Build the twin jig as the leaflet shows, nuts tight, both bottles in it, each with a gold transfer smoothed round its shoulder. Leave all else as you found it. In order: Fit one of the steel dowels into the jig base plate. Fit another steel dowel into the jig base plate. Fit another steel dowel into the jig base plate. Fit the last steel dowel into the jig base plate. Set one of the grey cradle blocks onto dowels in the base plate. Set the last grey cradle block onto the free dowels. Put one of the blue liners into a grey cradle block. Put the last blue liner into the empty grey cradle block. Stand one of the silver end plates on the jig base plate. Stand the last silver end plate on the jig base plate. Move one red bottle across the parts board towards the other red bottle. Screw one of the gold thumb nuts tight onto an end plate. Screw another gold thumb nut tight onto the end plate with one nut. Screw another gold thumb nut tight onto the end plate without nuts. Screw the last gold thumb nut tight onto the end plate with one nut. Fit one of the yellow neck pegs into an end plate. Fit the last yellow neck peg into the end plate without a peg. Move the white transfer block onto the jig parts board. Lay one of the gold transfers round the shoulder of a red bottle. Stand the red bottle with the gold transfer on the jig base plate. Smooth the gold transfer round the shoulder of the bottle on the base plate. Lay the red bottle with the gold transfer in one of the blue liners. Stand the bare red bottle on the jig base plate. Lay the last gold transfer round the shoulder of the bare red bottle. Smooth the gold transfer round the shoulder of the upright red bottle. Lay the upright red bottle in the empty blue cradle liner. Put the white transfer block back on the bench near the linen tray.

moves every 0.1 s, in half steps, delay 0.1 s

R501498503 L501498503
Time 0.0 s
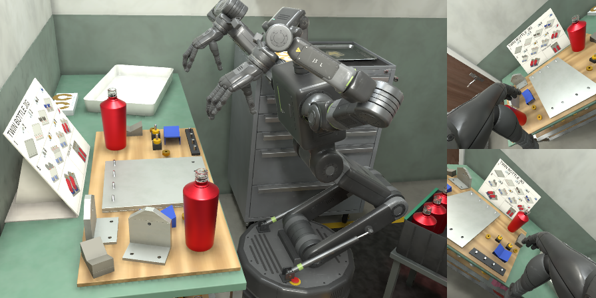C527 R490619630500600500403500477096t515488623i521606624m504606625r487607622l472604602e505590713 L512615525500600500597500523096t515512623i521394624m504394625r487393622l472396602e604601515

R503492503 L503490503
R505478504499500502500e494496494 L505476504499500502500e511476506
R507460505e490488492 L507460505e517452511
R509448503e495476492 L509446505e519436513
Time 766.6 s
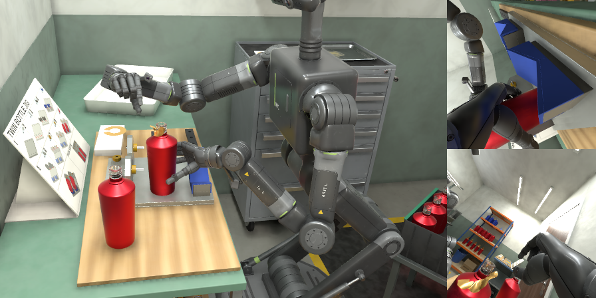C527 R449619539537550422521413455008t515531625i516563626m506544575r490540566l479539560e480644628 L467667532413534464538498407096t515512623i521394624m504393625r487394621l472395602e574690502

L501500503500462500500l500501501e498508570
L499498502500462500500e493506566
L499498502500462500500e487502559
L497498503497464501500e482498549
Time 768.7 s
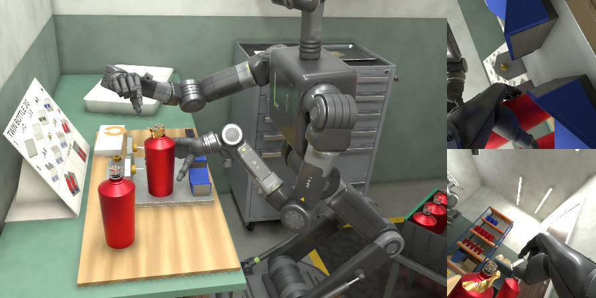C527 R449619539537550422521413455008t515531625i516563626m506544575r490540566l479539560e480645628 L467667532443534425579497439096t515512623i521394624m504393625r487394621l472396602e567691520

hold
Lt500495501i500505501m500505500r500505500
Lt500493500i500505500m500505500r500505500
Lt500494500i500505500m500505500r500505500
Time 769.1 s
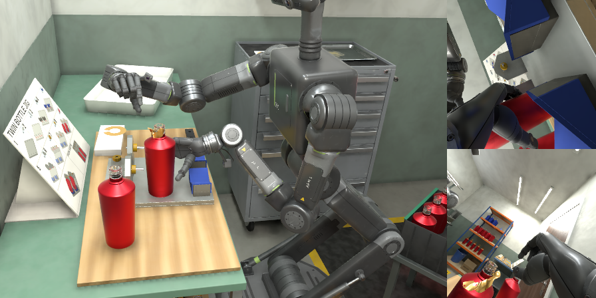C527 R449619539537550422521413455008t515531625i516563626m506544575r490540566l479539560e480645628 L466667532443534425579497439090t515505624i521401626m504400625r487400621l472396602e567691520

Lt500495500i500499500m500505500r500505500
Lt500494500m500505500r500506500
Lt500494500m500505500r500501500
Lt500494500m500500501
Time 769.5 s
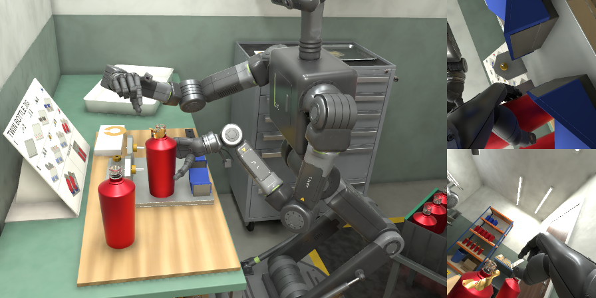C527 R449619539537550422521413455008t515531625i516563626m506544575r490540566l479539560e480645628 L466667532443534425579497439080t515498624i521400626m504406625r487405621l472396602e567691520

Lt500494500m500498500
Lt500489500i499505501m500504500r500502500
Lt501467496i499517502m500511499r500505501l500501501
Lt504449487i499528501m500517498r500508501l500502501
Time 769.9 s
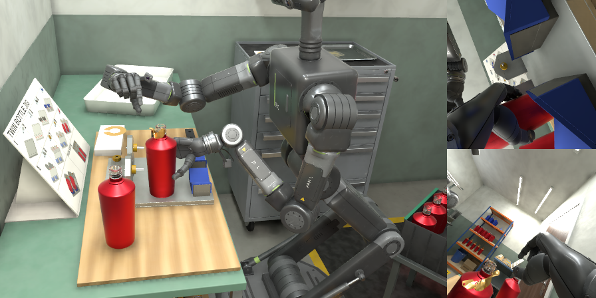C527 R449619539537550422521413455008t515531625i516563626m506544575r490540566l479539560e480645628 L467667532443534425579497439073t515493624i521405626m504405625r487404621l472396603e567691520

Lt504446483i499528500m500520498r501510501l500502501
Lt505445481i499530498m500523497
Li500531498
Li500531498
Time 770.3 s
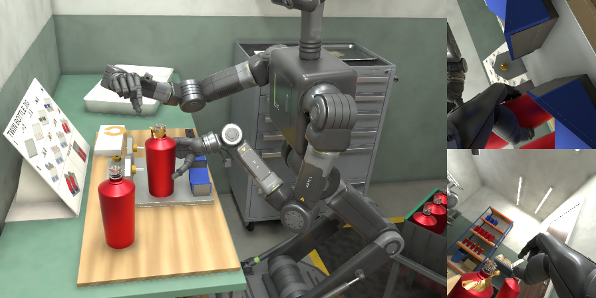C527 R449619539537550422521413455008t515531625i516563626m506544575r490540566l479539560e480645628 L466667532443534425579497439071t516491624i521406626m503405625r487404622l472398604e566691520

hold
hold
L503492497501502503500e495500485
L505486498501506503500e489498471
L505486498499516502500
